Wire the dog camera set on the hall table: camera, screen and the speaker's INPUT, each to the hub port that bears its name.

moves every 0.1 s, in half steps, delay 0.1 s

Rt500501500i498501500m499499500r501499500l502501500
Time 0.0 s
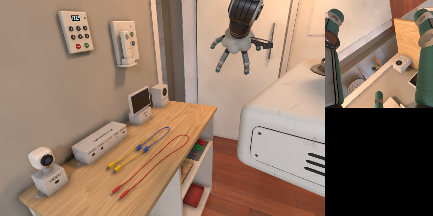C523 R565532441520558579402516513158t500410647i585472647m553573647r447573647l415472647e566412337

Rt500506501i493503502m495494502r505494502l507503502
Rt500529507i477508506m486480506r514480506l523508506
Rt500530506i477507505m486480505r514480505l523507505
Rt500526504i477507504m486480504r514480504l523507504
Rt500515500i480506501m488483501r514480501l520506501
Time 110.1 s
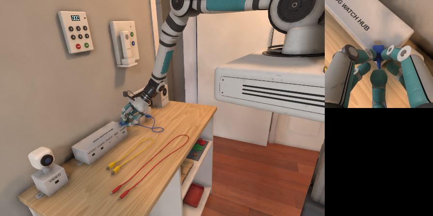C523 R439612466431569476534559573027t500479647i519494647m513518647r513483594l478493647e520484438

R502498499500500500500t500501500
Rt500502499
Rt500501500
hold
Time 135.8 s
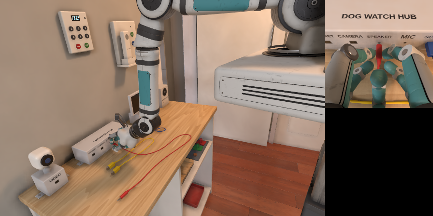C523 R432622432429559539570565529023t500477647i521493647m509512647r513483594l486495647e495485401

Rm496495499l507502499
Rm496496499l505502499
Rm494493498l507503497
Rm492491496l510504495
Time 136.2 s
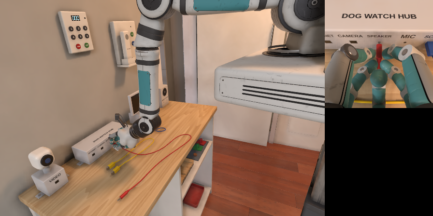C523 R432622432429559539570565529020t500477647i521493647m506508647r513483594l491497647e495485401

Rm490489493l512505492
Rm490489490l515506490
Rm492492492l515507489
Rm493495494l516508488
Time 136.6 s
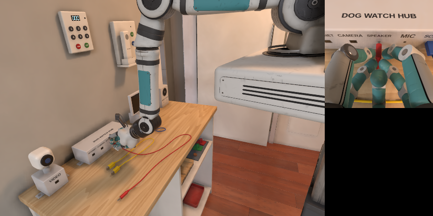C523 R433622432430559539570565529018t500478647i521493647m505505647r513483594l491496647e495485401

hold
hold
R497496503
R494496507500502502500
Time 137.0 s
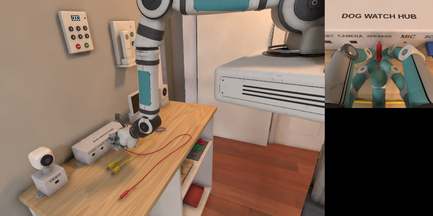C523 R432622432430559539570565529019t500478647i521493647m506507647r513483594l492497646e495485401

R490496508
R488496507
R485494509
R481494512
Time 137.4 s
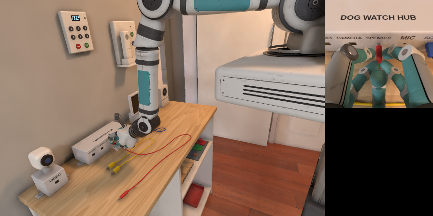C523 R432622432430560539571565528020t500478647i521493647m505510647r513483594l491500646e495485401

R478494513
R478492513m497492497l504495500
R483494512m496486493l504494501
R478492515l504493501
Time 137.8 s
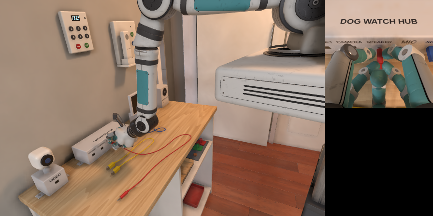C523 R430622433430560539571565528022t500478647i521493647m505513649r513483594l492500645e495485401

R473492516l507491500
R471492517l510490498
Rl514491496
hold
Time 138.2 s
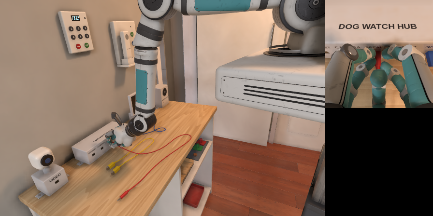C523 R427621435430559540571565528019t500479646i521493647m505509647r513483594l494490648e495485402

R500496500m496489494l498513497
R509496496t500498500i501499500l492515499
R517498492m495488493l491514499
R523500489m495491494l495515497
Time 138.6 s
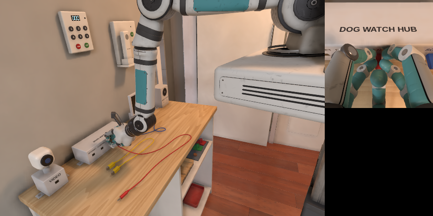C523 R428621434429558540570566528018t500478646i521493647m507503646r513483594l490495648e495485402

R519502490m495492494l502515493
R512500495t500500501m495495496l509509493
R507500498m498500499l508503495
Rm498499498l506505495
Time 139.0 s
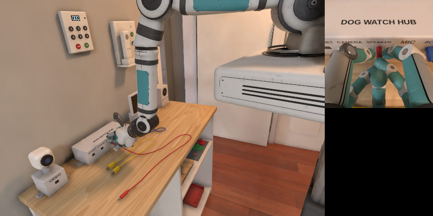C523 R430621433429559540570566528017t500477647i522493646m503495640r513483594l488508644e495485401

Rm499499499
hold
Rm503513507l494494500
Rm503513503l494489502
Rm502512503l495487503
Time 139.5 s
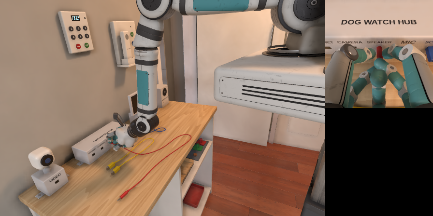C523 R430621433429559540570566528016t500477647i522493646m503497641r513483594l486507644e495485401

Rm498513501
Rm497516502
Rm497519503
Rm499522506l499499500
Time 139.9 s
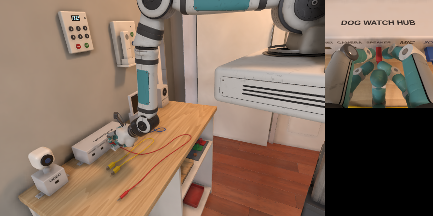C523 R430621433429558540570566528017t500477647i522493646m503504639r513483594l483495646e495484401

Rm502525509
Rm504523509
Rm509504505
Rm507491501
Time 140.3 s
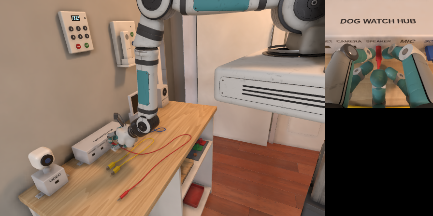C523 R431621433429559540570565528032t500477647i522493646m505528647r513483594l482495646e495485401

Rm504488499
Rm501490498
R504494499
R509478496
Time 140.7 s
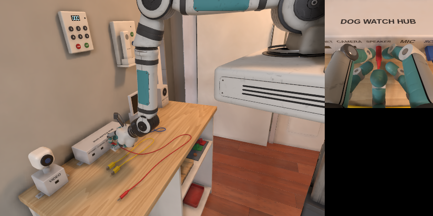C523 R431621433429559540570565528027t500477647i522493646m511517647r513483594l482495646e495485401

R517462488500496500500
R526460471501482496500
R532466454502466492500
R537468443502454490500
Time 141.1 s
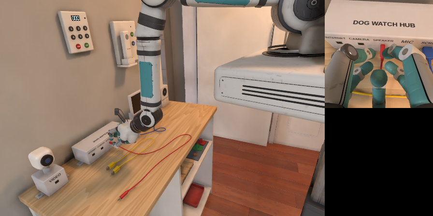C523 R435614428427560533569564535026t500477647i522493646m511515647r513483594l482495646e497477401

R541470436503446488500
R542474432503444486500
R541478434503444486500
R539488434501444488500
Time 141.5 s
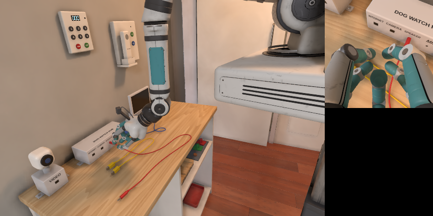C523 R443608413426567505555556562026t500477647i522493646m511515647r513483594l482495646e501467404

R537500435501444488500
R537514435501444486500
R537526435501444486500
R537534437503444486500
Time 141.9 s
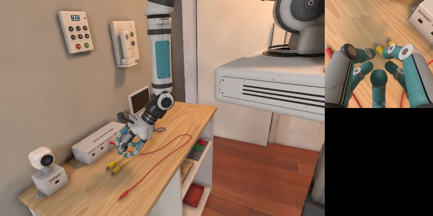C523 R451610397436574477530551581026t500477647i522493646m511515647r513483594l482495646e504463406

R536538439503446486500
R531534444501450488500
R528530453501458490500
R521522464502468492500
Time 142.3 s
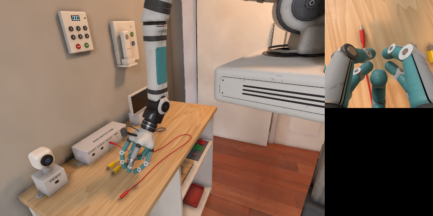C523 R459619383459580456498547588026t500477647i522493646m511515647r513483594l482495646e501468404

R515516473501478494500
R510506486499488498500
R505500497
R504498501500500500500
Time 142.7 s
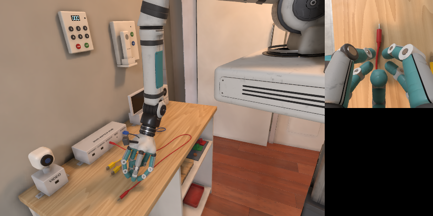C523 R461621379466581452490547588026t500477647i522493646m511515647r513483594l482495646e499470402

hold
R499500496498500501500
R490506483490502508500
R481514468480504515500
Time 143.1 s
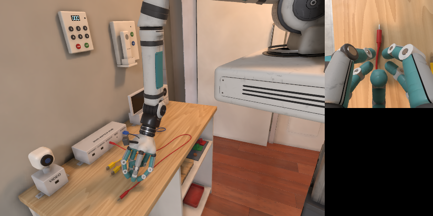C523 R460622378465580451490549587026t500477647i522493646m511515647r513483594l482495646e499471402

R474518463475504518500
R476518463475504518500
R484514473480502515500
R493512486489502510500
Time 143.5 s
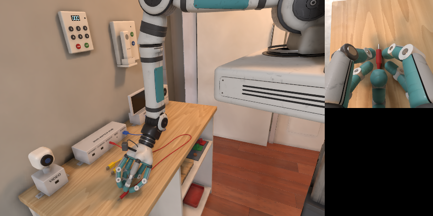C523 R454626369454564438484563576026t500477647i522493646m511515647r513483594l482495646e496485403

R499512496
R500512498498500501500
R502508500
R502504500m499501500
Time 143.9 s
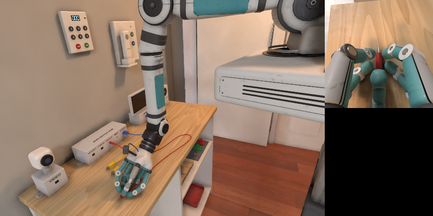C523 R454628369452561437483564575025t500477647i522493646m512513646r513483594l483493646e496488404

Rm498503501l498502501
Rm497505502l497504502
Rm496507503l495506503
Rm495509503l494507503
Rm489495499l508509499
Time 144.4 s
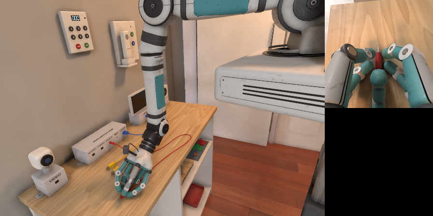C523 R453628369452561437483564575025t500477647i522493646m511513647r513483594l484494647e496489404

Rm485486488l518509488
Rm486486488
Rm491493491l509507491
Rm490495493l508509493
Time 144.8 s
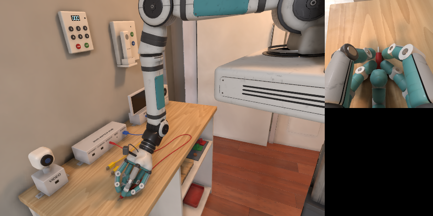C523 R453629369452561437484564575020t500478647i522493646m507508644r513483594l490495644e496489404

hold
Rm490495494l508508494
hold
hold
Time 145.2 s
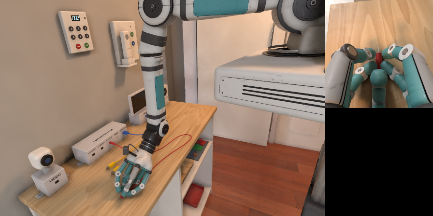C523 R453629369452561437484564575020t500478647i522493646m506509644r513483594l489496644e496489404

hold
R504488501
R504476501
R502470500
R502472499m492493493l510506493
R502482499m492492493
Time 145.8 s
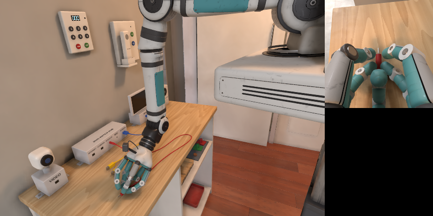C523 R454624369452561437484564575021t500478647i522493646m505510644r513483594l489498644e496484403

hold
hold
Rm493488494l512503495
Rm490484486l519505486
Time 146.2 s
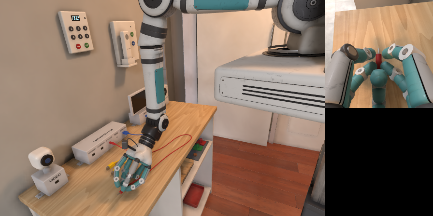C523 R454623369452561437484564575021t500478647i522493646m505510644r513483594l489498644e496483403

hold
Rm488488487l516508487
Rm487491489l513510489
hold
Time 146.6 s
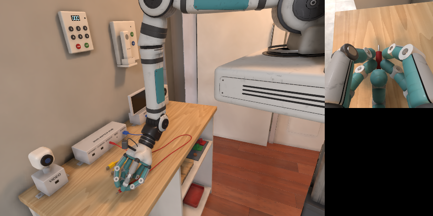C523 R454623369452561437484564575020t500478647i522493646m508505642r513483594l492493643e496483403

hold
hold
hold
R507492520508508500500
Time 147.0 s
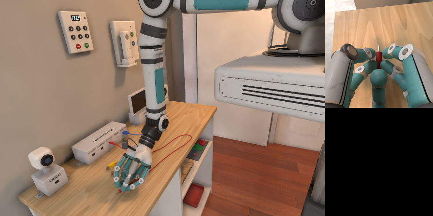C523 R454623369452561437484564575020t500478647i522493646m508506643r513483594l491494643e496483403

R516488543518516501500
R525486564529524499500
R529482582538528497500
R532480595545528495500
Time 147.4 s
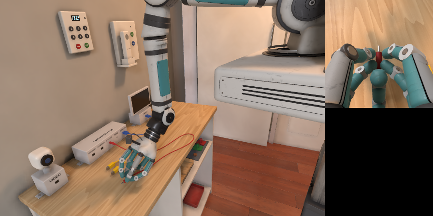C523 R457621380445571456495551586020t500478647i522493646m508506643r513483594l491495643e498477405

R536480602548526489500
R537478606547526485500
R535478608544526480500
R534482610539524477500
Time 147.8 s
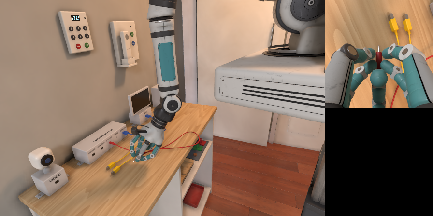C523 R464617404447584493516518597020t500478647i522493646m508506643r513483594l491495643e503464406

R534486610533526477500
R535490608524528477500
R533494607516530477500
R532496609507534481500
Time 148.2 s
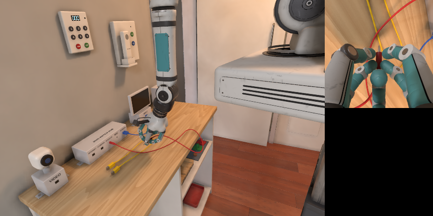C523 R472615429464591521536493593020t500478647i522493646m508506643r513483594l491495643e508457408

R534498612500536485500
R533500616492538492500
R535502616486538499500
R537502615485538502500
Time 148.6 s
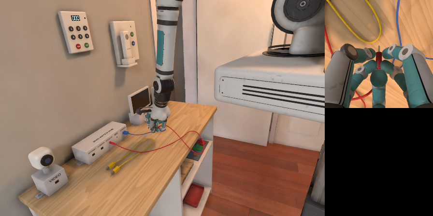C523 R480615454479594525559492580020t500478647i522493646m508506643r513483594l491495643e514458419

R538502613486536505500
R538500613486534507500
R540502613485534509500
R540502613487532511500
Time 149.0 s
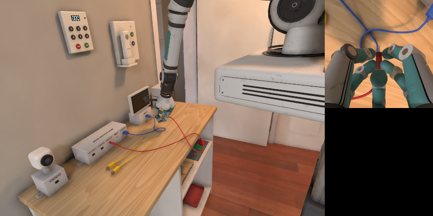C523 R487616479481596519579504561020t500478647i522493646m508506643r513483594l491495643e525462433

R538502613488530514500
R535500606491526518500
R533500597492522523500
R534502593493522527500
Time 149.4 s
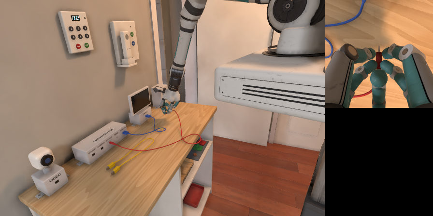C523 R495617503473595515589519542020t500478647i522493646m508506643r513483594l491495643e537469445

R534502595498520532500
R533502597503518538500
R534502601508518541500
R535504600513518540500
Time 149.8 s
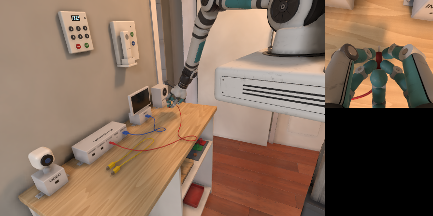C523 R502617525452585520586542528020t500478647i522493646m508506643r513483594l491495643e549480454

R528504583518516535500
R517504564518512527500
R496510542513508516500
R479514526
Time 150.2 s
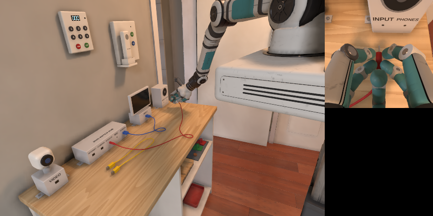C523 R506618543436569534577559525020t500478647i522493646m508506643r513483594l491495643e559494459

R471514515501500502500
R474512512
R484508506
hold
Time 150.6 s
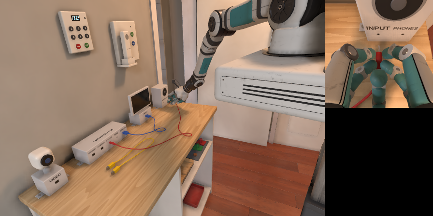C523 R501621548435567535576560525020t500478647i522493646m508506643r513483594l491495643e558504458

R499498498
hold
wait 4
R499496496
hold
